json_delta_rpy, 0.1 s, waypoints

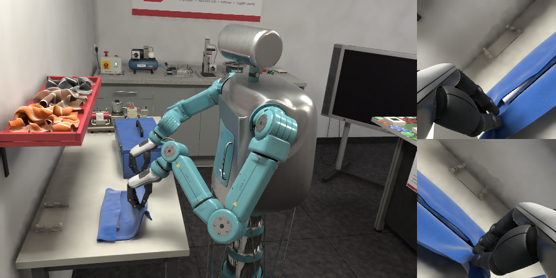R 416 -136 112, 4 0 -100, 100 -1 4, 0, tips 16 38 125, 22 51 126, 8 51 125. L 422 88 110, 3 0 -100, -100 1 -3, 0, tips 15 -37 125, 21 -50 125, 4 -48 125. Base. Camera 441 1133 768, -21 -91 -37, -98 20 6

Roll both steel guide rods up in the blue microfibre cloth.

{"right": {"position": {"x": -23.5, "y": 0.6, "z": -24.8}, "rotation": {"roll": 0.1, "pitch": 0.1, "yaw": 0.0}, "thumb": {"thumb_x": 3.8, "thumb_y": 34.0, "thumb_z": -17.0}, "index": {"index_x": -2.6, "index_y": -21.3, "index_z": -11.0}, "middle": {"middle_x": -2.4, "middle_y": -10.9, "middle_z": -6.0}}, "left": {"position": {"x": -23.1, "y": -0.1, "z": -23.2}, "rotation": {"roll": 0.2, "pitch": -0.4, "yaw": 0.0}, "thumb": {"thumb_x": 3.5, "thumb_y": -34.9, "thumb_z": -17.0}, "index": {"index_x": -2.1, "index_y": 20.4, "index_z": -11.2}, "middle": {"middle_x": 1.6, "middle_y": 9.7, "middle_z": -5.6}}, "base": {"forward": 0.6, "left": 0.0, "turn_left": 0.0}}
